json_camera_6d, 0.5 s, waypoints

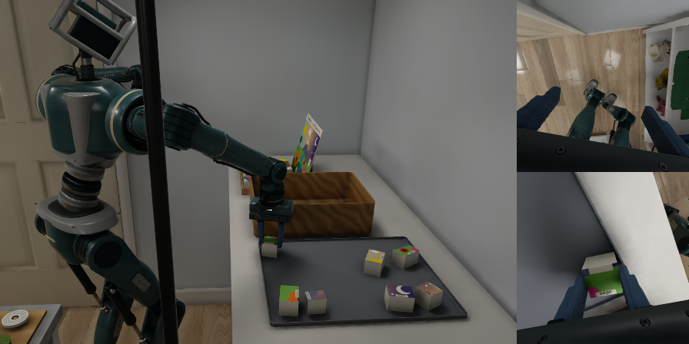R 34 190 1161, -1 94 35, -98 -7 18, 41. L -476 -197 1746, -1 94 35, 96 10 -25, 110. Base. Camera 630, 1 -94 -35
{"right": {"position": [0.034, 0.190, 1.161], "rotation": [-0.191, 0.344, -0.919, -0.981, -0.074, 0.177], "gripper": 0.041}, "left": {"position": [-0.476, -0.197, 1.746], "rotation": [0.266, -0.333, 0.904, 0.964, 0.102, -0.246], "gripper": 0.110}, "base": [0.000, 0.000, 0.000]}

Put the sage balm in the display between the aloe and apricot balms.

{"right": {"position": [0.034, 0.084, 1.146], "rotation": [0.016, 0.352, -0.936, -1.000, 0.000, -0.017], "gripper": 0.039}, "left": {"position": [-0.476, -0.197, 1.746], "rotation": [0.266, -0.333, 0.904, 0.964, 0.102, -0.246], "gripper": 0.110}, "base": [0.000, 0.000, 0.000]}
